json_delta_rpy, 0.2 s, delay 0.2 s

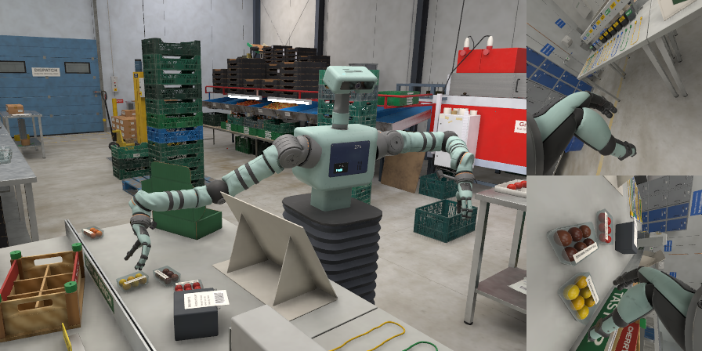R 64 -825 79, 15 -55 -82, 97 26 0, 77, tips 12 -6 105, 18 85 105, 4 84 105. L 378 289 165, 0 2 -100, -82 58 1, 58, tips 13 -4 105, 18 -75 105, 4 -74 105. Base. Camera 1311 -1004 655, -86 44 -24, 45 89 1

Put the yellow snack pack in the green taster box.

{"right": {"position": {"x": 4.2, "y": -3.8, "z": -28.7}, "rotation": {"roll": -0.2, "pitch": 0.7, "yaw": 0.7}}, "left": {"position": {"x": -0.1, "y": 0.4, "z": -0.1}, "grip": 0.73}}
